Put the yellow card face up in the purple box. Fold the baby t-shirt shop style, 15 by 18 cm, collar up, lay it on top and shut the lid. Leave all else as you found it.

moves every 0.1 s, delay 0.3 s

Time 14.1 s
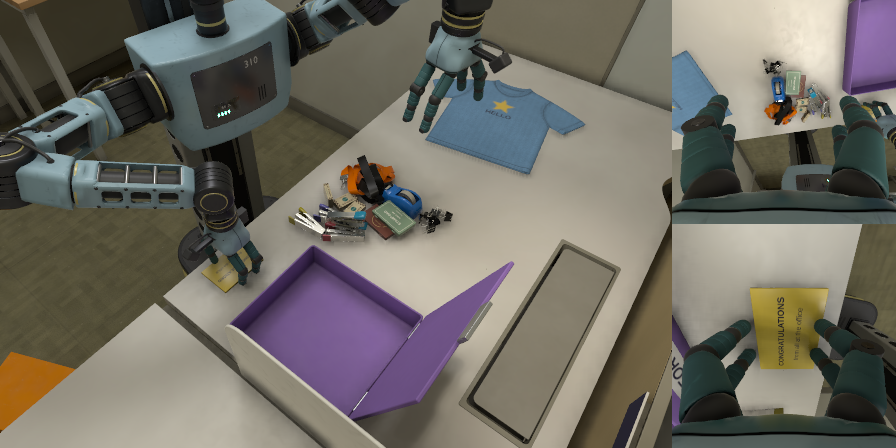C550 R448700389499600501423499563065t519458631i519539632m481538631r481458631e375626380 L546622414500600500423500436112t519566631i519434631m481434631r481566631e519603476

R496500504i500508499m500506499
R496500504
R496500504499501499500m500502499
R496501503
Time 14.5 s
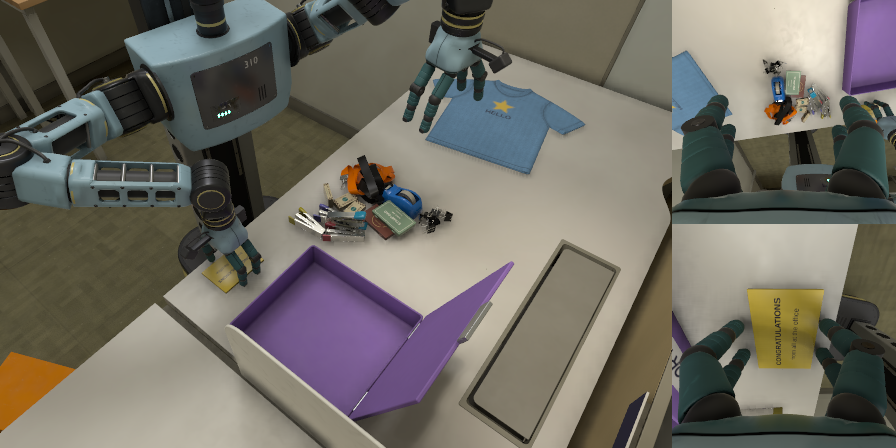C550 R448699389500600500423500564079t519451631i519546632m481547632r481451631e374627381 L546622414500600500423500436112t519566631i519434631m481434631r481566631e519603476

R498502502
R499503501
R500504501
R500505501
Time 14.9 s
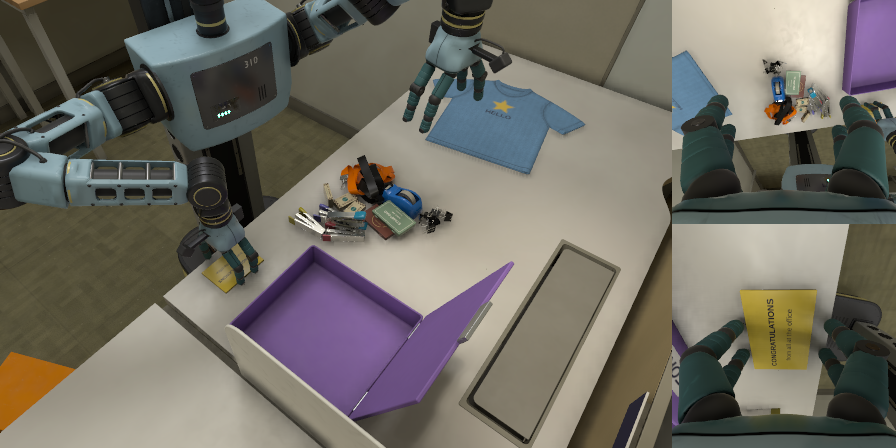C550 R446700390501600499423502564083t519450631i519550632m481549631r481451631e372627381 L546622414500600500423500436112t519566631i519434631m481434631r481566631e519603476

R500505501
R500504501
R500504501
hold
